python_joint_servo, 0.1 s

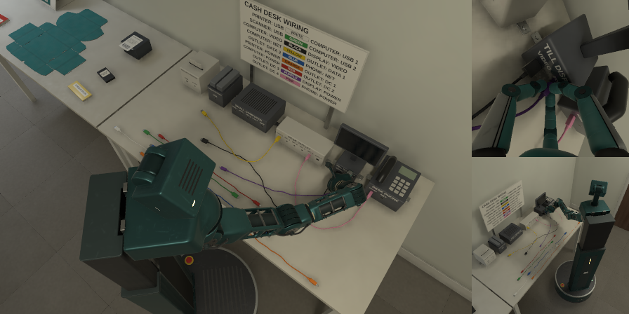R joints -14 46 51 41 -94 19, 662 276 56, 53 52 -67, 85 -38 37, 9, tips 0 -16 152, 6 3 149, -14 8 153. Torso joints 595. Base. Camera 158 -327 1292, 4 53 -85, 99 -12 -3
arm.servo_j([-0.244, 0.811, 0.883, 0.722, -1.642, 0.331])
arm.gripper.move(0.009)
arm.move_thumb(0.000, -0.016, 0.152)
arm.move_index(0.006, 0.003, 0.149)
arm.move_middle(-0.014, 0.008, 0.153)
torso.move(0.595)
base.move(0.000, 0.000, 0.000)

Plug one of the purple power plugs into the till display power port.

arm.servo_j([-0.240, 0.804, 0.899, 0.723, -1.652, 0.335])
arm.gripper.move(0.012)
arm.move_thumb(0.000, -0.017, 0.152)
arm.move_index(0.008, 0.005, 0.150)
arm.move_middle(-0.015, 0.009, 0.152)
base.move(0.000, 0.000, -0.001)
